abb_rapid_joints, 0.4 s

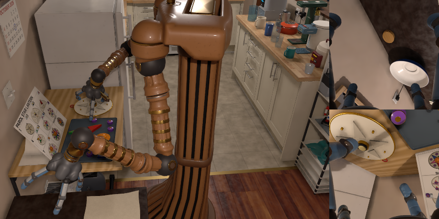R joints 44 59 -110 125 24 -114 57, 567 -172 166, 42 -39 -81, 87 42 25, 122, tips 0 -77 179, 146 0 157, 0 65 179, -143 0 161. L joints -49 -23 101 132 41 -101 8, 413 627 245, 52 12 -85, -69 -53 -50, 195, tips 0 110 179, 110 0 179, 0 -110 179, -110 0 179. Torso joints 544. Base. Camera -169 1426 1192, 13 -83 -55, -99 -16 0
T_ROB_R: MoveAbsJ [43.7,58.7,-109.8,124.7,23.7,-114.0,56.8], vmax, fine, tool0;
T_ROB_R: g_MoveTo 121.9;
T_ROB_R: Set_thumb [0.0,-76.8,179.2];
T_ROB_R: Set_index [146.0,0.0,157.4];
T_ROB_R: Set_middle [-0.1,64.7,179.0];
T_ROB_R: Set_ring [-142.6,-0.1,160.7];
T_ROB_L: MoveAbsJ [-49.2,-23.3,100.9,132.3,40.6,-101.0,8.0], vmax, fine, tool0;
T_ROB_L: g_MoveTo 195.4;
T_ROB_L: Set_thumb [0.0,109.8,178.8];
T_ROB_L: Set_index [109.8,0.0,178.8];
T_ROB_L: Set_middle [0.0,-109.8,178.8];
T_ROB_L: Set_ring [-109.8,0.0,178.8];
Set_torso [544.2];
Set_base [0.0,0.0,0.0];

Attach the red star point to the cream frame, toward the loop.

T_ROB_R: MoveAbsJ [39.5,53.2,-108.3,123.5,22.9,-112.7,89.0], vmax, fine, tool0;
T_ROB_R: g_MoveTo 89.6;
T_ROB_R: Set_thumb [0.0,-59.8,179.2];
T_ROB_R: Set_middle [-0.1,45.9,179.0];
T_ROB_R: Set_ring [-146.0,-0.1,157.4];
T_ROB_L: MoveAbsJ [-49.0,-23.1,100.8,132.3,40.5,-101.0,7.9], vmax, fine, tool0;
T_ROB_L: Set_ring [-109.9,0.0,178.8];
Set_base [0.2,0.1,0.0];
